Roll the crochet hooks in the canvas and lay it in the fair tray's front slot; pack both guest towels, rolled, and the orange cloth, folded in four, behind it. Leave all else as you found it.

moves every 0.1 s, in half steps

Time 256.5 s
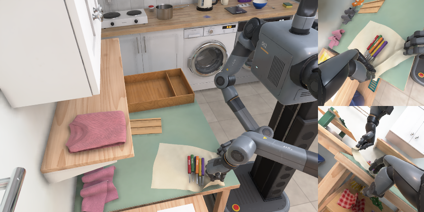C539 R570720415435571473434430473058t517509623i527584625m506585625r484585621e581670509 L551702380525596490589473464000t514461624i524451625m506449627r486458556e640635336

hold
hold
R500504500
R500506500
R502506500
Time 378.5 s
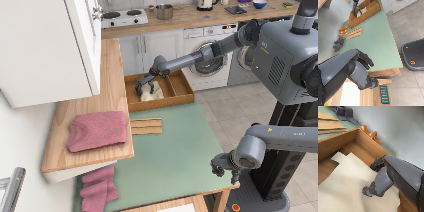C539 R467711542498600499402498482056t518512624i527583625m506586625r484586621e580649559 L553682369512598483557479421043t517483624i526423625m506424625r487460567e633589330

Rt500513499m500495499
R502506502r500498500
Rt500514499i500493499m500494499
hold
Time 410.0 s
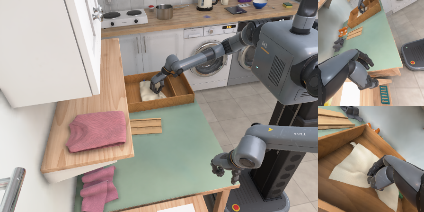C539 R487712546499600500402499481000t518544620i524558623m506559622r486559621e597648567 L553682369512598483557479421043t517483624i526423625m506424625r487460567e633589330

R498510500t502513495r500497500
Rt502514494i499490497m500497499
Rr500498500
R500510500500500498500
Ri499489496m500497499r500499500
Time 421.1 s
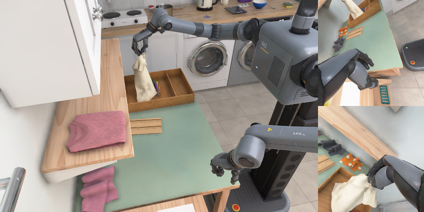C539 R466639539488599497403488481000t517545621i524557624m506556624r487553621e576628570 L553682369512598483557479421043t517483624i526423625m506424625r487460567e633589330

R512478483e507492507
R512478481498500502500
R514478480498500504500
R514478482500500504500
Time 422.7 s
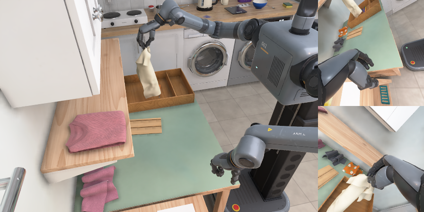C539 R475624526480598496404480482000t517545621i524557624m506556624r487553621e577625572 L553682369512598483557479421043t517483624i526423625m506424625r487460567e633589330

hold
hold
hold
hold
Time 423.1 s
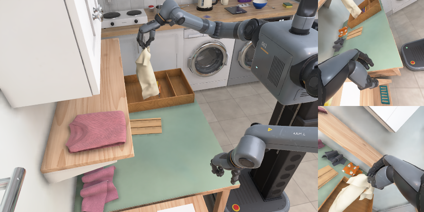C539 R475624526480598496404479482000t517545621i524557624m506556624r487553621e578625572 L553682369512598483557479421043t517483624i526423625m506424625r487460567e633589330

hold
hold
hold
hold
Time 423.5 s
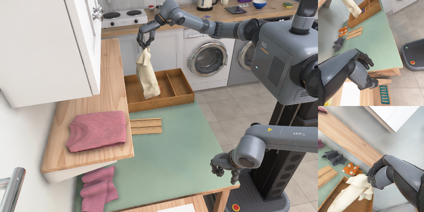C539 R475624526480598496404479482000t517545621i524557624m506556624r487553621e578625572 L553682369512598483557479421043t517483624i526423625m506424625r487460567e633589330

hold
hold
hold
hold
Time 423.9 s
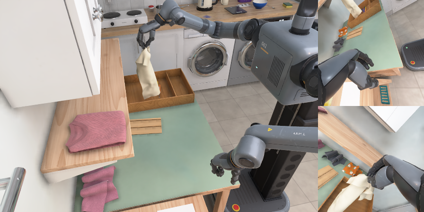C539 R475624526480598496404479482000t517545621i524557624m506556624r487553621e578625572 L553682369512598483557479421043t517483624i526423625m506424625r487460567e633589330

hold
hold
hold
hold
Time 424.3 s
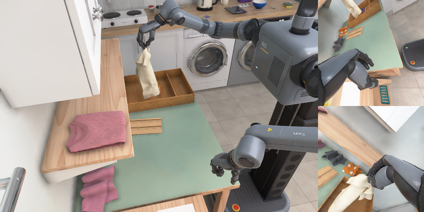C539 R475624526480598496404479482000t517545621i524557624m506556624r487553621e578625572 L553682369512598483557479421043t517483624i526423625m506424625r487460567e633589330

hold
hold
hold
hold
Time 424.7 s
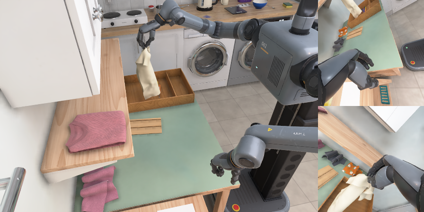C539 R475624526480598496404479482000t517545621i524557624m506556624r487553621e578625572 L553682369512598483557479421043t517483624i526423625m506424625r487460567e633589330

hold
hold
hold
hold
hold
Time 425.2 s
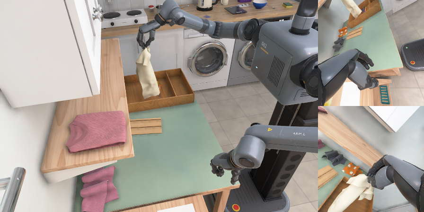C539 R475624526480598496404479482000t517545621i524557624m506556624r487553621e578625572 L553682369512598483557479421043t517483624i526423625m506424625r487460567e633589330

hold
hold
hold
hold
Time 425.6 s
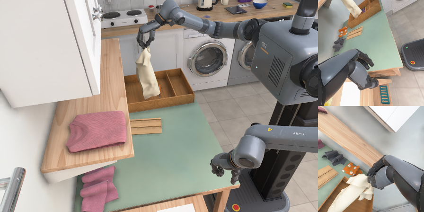C539 R475624526480598496404479482000t517545621i524557624m506556624r487553621e578625572 L553682369512598483557479421043t517483624i526423625m506424625r487460567e633589330

hold
R501498494
R503498486
R505496475
R507496469
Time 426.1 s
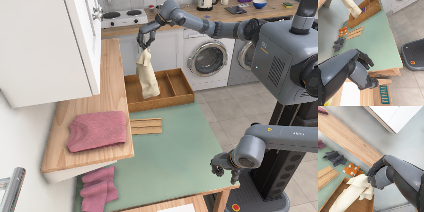C539 R476623523480598496404479482000t517545621i524557624m506556624r487553621e577625572 L553682369512598483557479421043t517483624i526423625m506424625r487460567e633589330

R506494461
R509494453
R510492445
R512492438
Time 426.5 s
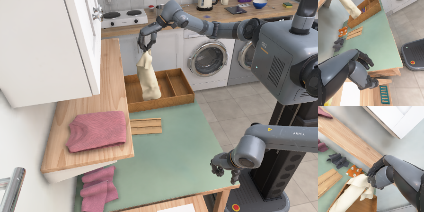C539 R478622513480598496404479482000t517545621i524557624m506556624r487553621e573625569 L553682369512598483557479421043t517483624i526423625m506424625r487460567e633589330

R511490436
R511490436
R513492434
R511494436
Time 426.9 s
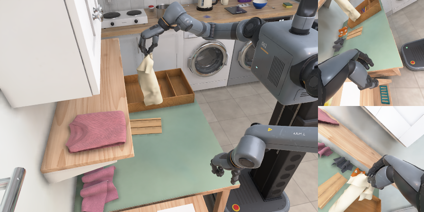C539 R480620499480598496404479482000t517545621i524557624m506556624r487553621e566624565 L553682369512598483557479421043t517483624i526423625m506424625r487460567e633589330

R511496436
R509496435
R509498435
R507502435
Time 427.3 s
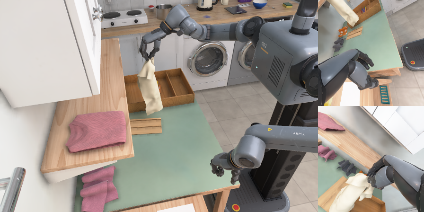C539 R482620485480598496404479482000t517545621i524557624m506556624r487553621e558624558 L553682369512598483557479421043t517483624i526423625m506424625r487460567e633589330

R507504435
R508504437
R507506435
R505508435
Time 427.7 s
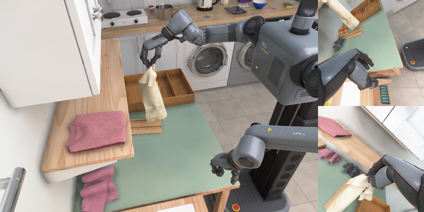C539 R484621470480598496404479482000t517545621i524557624m506556624r487553621e550624549 L553682369512598483557479421043t517483624i526423625m506424625r487460567e633589330

R505508435
R505508435
R505508435
R505508435e477492456
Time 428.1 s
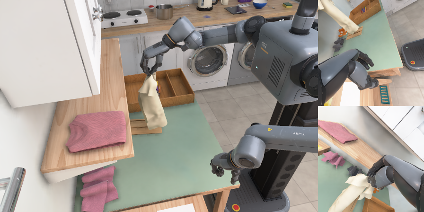C539 R485623456480598496404479482000t517545621i524557624m506556624r487553621e545625538 L553682369512598483557479421043t517483624i526423625m506424625r487460567e633589330

R506508437
R506508437
R507508435
R505508435
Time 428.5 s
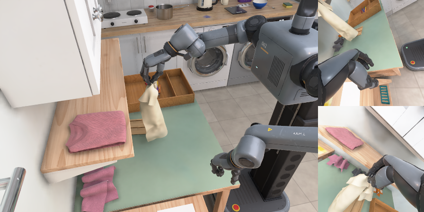C539 R486624442480598496404479482000t517545621i524557624m506556624r487553621e540623527 L553682369512598483557479421043t517483624i526423625m506424625r487460567e633589330

R505508435
R506508437
R506506443
R505506449
